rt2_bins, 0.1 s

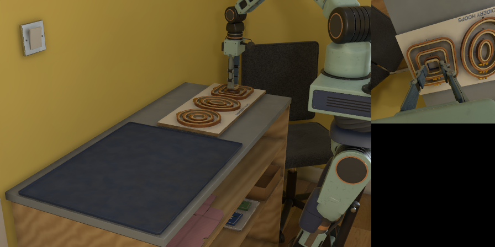R 530 -364 64, 0 0 -100, -2 100 0, 42. Base. Camera -189 1521 693, 41 -83 -38, -89 -45 0

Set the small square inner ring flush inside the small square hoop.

0 128 128 126 128 128 128 195 128 128 128
